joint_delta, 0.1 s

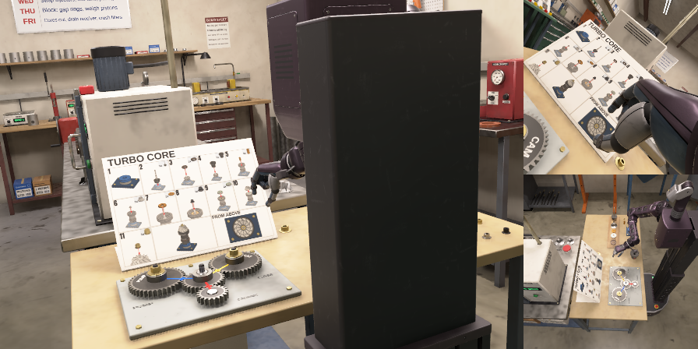R joints 45 38 -95 130 -20 -73 85, 397 5 164, 39 19 -90, 85 31 43, 24, tips 13 14 104, 13 64 105, 5 36 62, -9 33 55, -18 33 50. Torso joints 845. Base. Camera -661 408 475, 91 -35 -22, -38 -92 -8

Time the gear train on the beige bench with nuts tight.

R490566508465409556559499t500500500i499500500m500500500r500500500l500500500 B500500500
